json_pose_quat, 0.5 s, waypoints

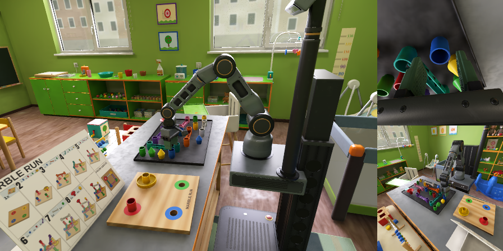R 495 53 86, 0 1 -100, 25 97 1, 47. Base. Camera 145 996 624, 24 -89 -40, -97 -24 -4
{"arm": {"position": [0.495, 0.053, 0.086], "rotation": [0.000, 0.127, 0.992, 0.005], "gripper": 0.047}, "base": [0.000, 0.000, 0.000]}

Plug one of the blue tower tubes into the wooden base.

{"arm": {"position": [0.496, 0.052, 0.039], "rotation": [0.000, 0.127, 0.992, 0.004]}}
